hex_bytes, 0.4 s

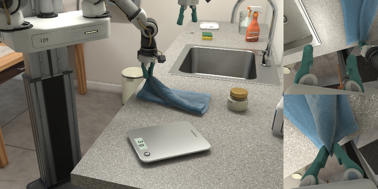R 25 455 1142, -1 100 5, -64 3 -76, 5. L 186 258 1242, 0 100 0, -78 0 -63, 72. Camera 538, 0 43 90, 100 0 0

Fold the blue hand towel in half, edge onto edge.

75573F9187B7853492E70800800800800800800000
